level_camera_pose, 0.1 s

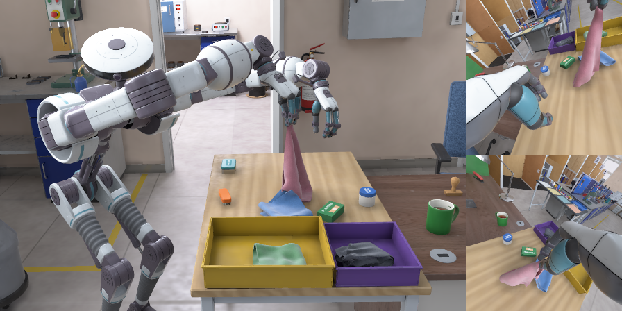R 175 457 1462, 11 99 6, 51 -1 -86, 0, tips 20 49 153, 31 64 155, 6 64 154. L 328 583 1702, -14 99 -8, -49 0 87, 42, tips 21 -27 153, 30 -89 155, 6 -90 154. Base. Camera 757, -1 37 93, 100 3 0
R544614616511599506551499414000t500500500i500500500m500500500 L582646675486599492451500587042t500500500i500500500m500500500 B500500500

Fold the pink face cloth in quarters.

R544614616512599505543500410000t505529488i497482491m501490495 L582646676486599492451500587042
